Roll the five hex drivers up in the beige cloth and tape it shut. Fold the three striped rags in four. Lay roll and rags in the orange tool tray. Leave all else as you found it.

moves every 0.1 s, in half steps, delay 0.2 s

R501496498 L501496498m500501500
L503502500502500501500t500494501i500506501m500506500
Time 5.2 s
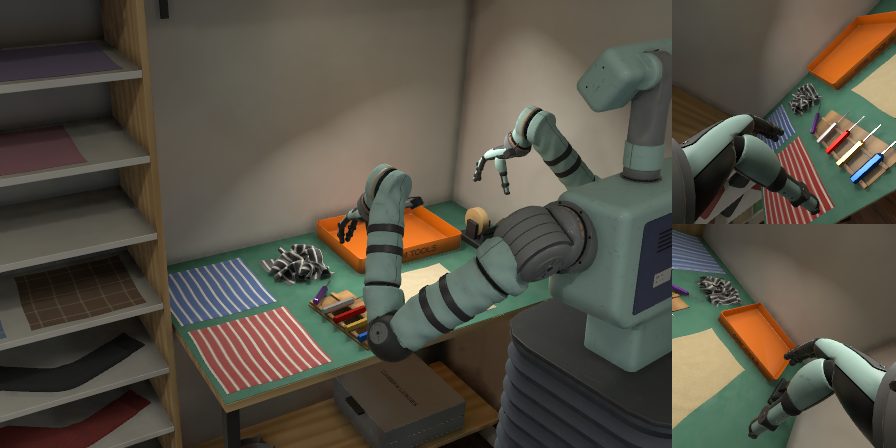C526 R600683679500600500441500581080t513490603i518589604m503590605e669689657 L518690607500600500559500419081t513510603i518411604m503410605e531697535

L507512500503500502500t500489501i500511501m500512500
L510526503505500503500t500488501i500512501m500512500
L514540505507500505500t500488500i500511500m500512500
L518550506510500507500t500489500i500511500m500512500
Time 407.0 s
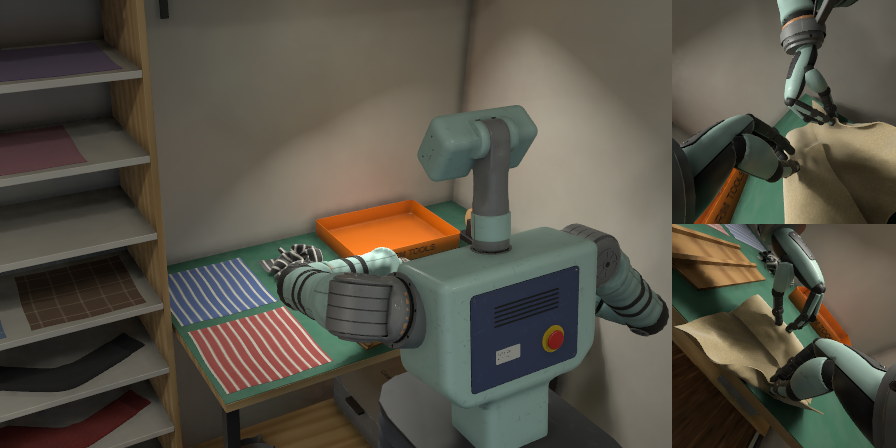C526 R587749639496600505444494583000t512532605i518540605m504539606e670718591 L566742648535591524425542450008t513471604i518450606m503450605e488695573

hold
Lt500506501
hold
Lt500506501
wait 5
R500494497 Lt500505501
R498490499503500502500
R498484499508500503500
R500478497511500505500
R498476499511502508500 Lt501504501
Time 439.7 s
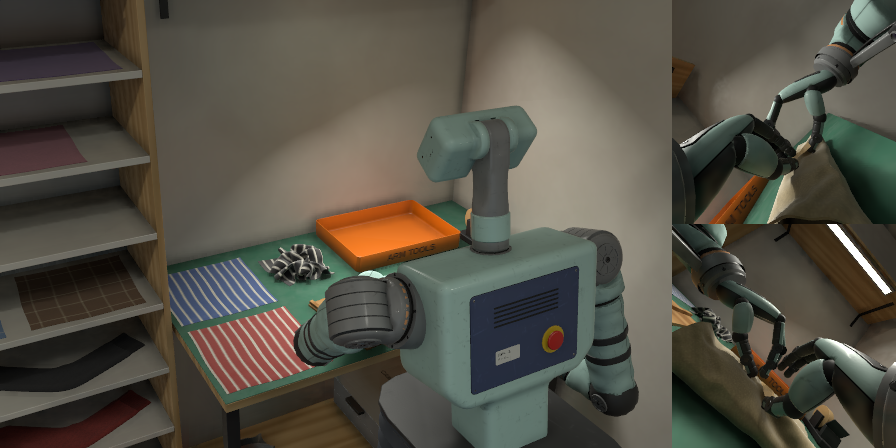C526 R575741651458564564465423554039t513513604i518565605m503564605e645739552 L568742649558572539441570460001t513467604i518454605m503453605e497719560

R502496494
R503496492
R505496493498500499500t500501500
R506494492495500497500
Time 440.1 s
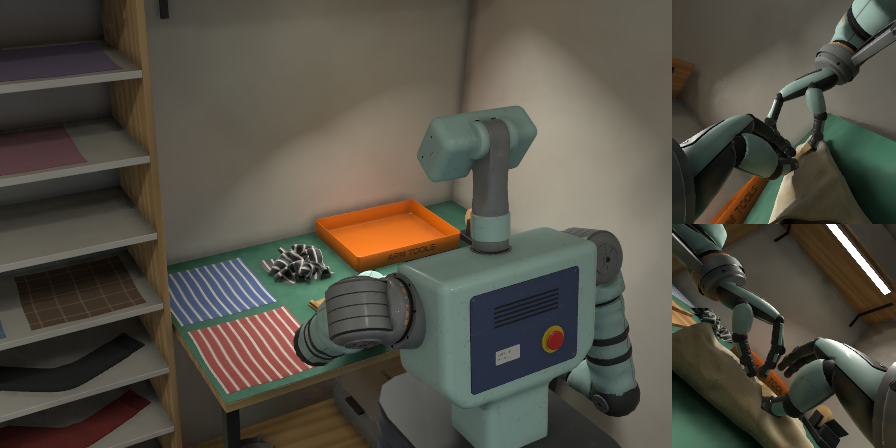C526 R576741650458564564465423554039t513513604i518565605m503564605e645739551 L568742649558572539441570460001t513468604i518454605m503453605e497719560

R507490490493500495500
R508490489492500494500
R508488489492500494500
R507488493489500492500
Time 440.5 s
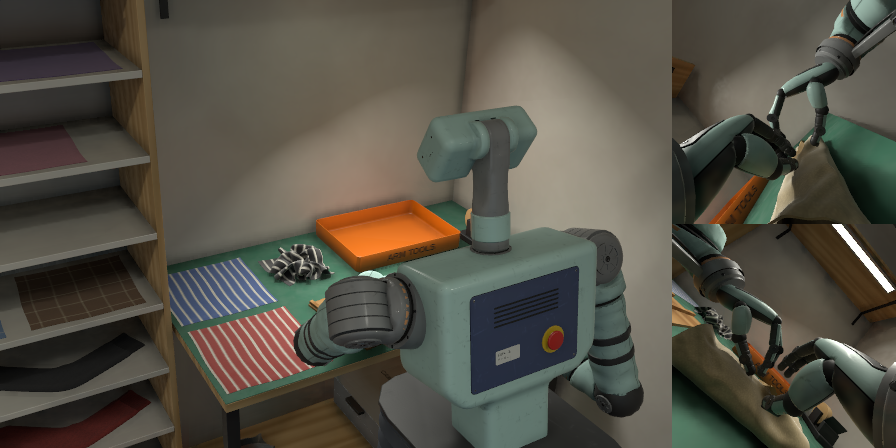C526 R577740649460568561463426557038t513514605i518565605m503564605e647738550 L568742649558572539441570460001t513468604i518454605m503453605e497719560

R504488498485500490500
R498486503482500487500
R494484505479500485500
R493482507476500485500
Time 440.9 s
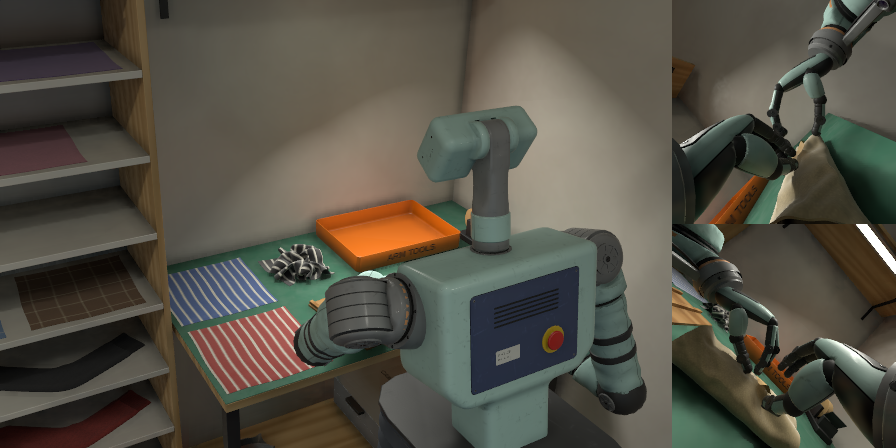C526 R579738648464576554458435564038t513514605i518565605m503564605e648739554 L568742649558572539441570460001t513468604i518454605m503453605e497719560

R493482507476500485500
R494484508477500484500
R494484508477500484500
R493484507477500484500
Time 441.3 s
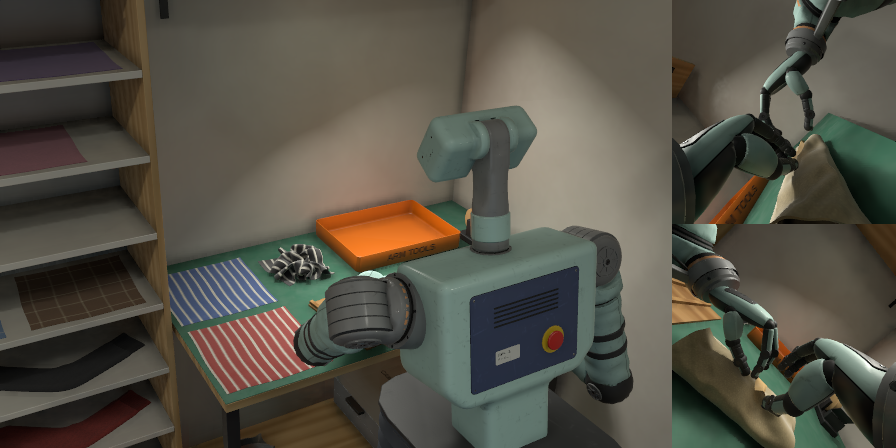C526 R578736649474588539452453574038t513514605i518565605m503564605e644740567 L568742649558572539441570459001t513468604i518454605m503453605e497719560

R493488507476500483500
R491492509476500483500
R493498510477500484500
R492502511477500484500
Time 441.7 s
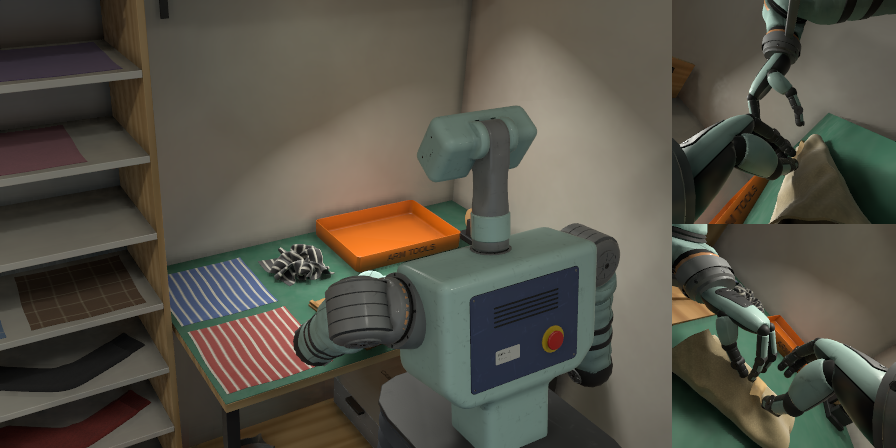C526 R577734651485596523447473580038t513514605i518565605m503564605e637740581 L568742649558572539441570459001t513468604i518454605m503453605e497719560

R490504510477500484500
R490506510477500484500
R491506509477500484500
R491506509479500485500
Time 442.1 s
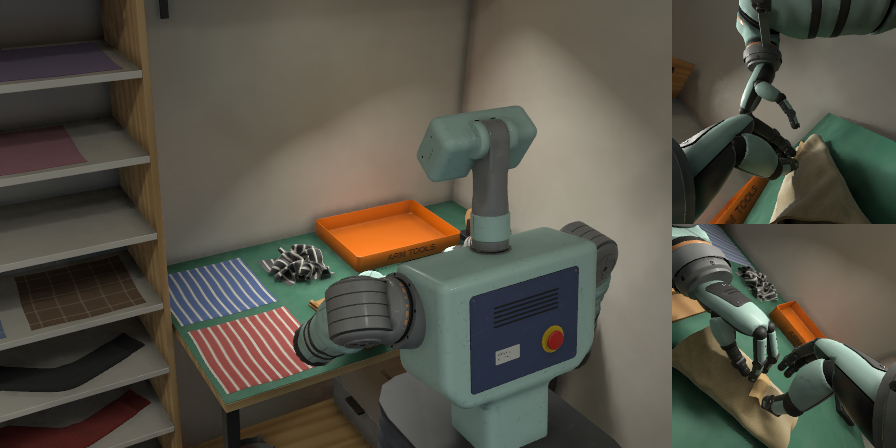C526 R575735653495600507445491583038t513514605i518565605m503564605e631739589 L568742649558572539441570459001t513468604i518454605m503453605e497719560

R491504509480500486500e458488529
R494502505485500490500e465490522
R495502504490502493500
R497500500495502497500
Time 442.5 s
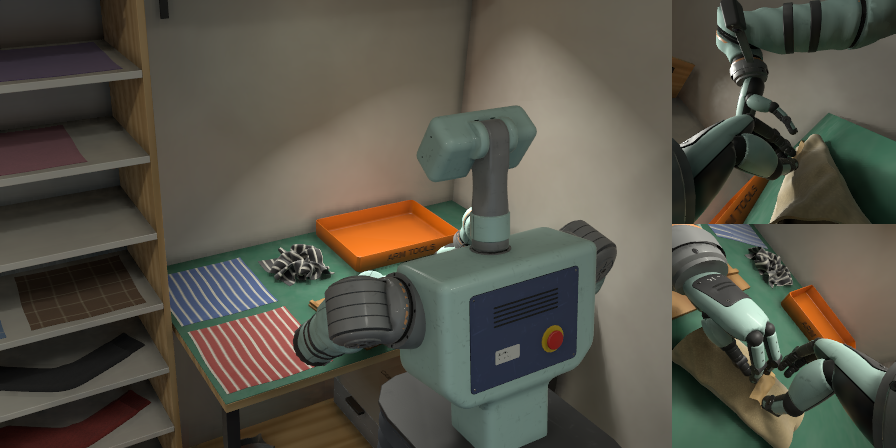C526 R574737655507599489445513583038t513514605i518565605m503564605e621736597 L568742649558572539441570460001t513468604i518454605m503453605e497718560

Lt500505501
hold
hold
R500498500498500499500t500505500i500495500m500495500
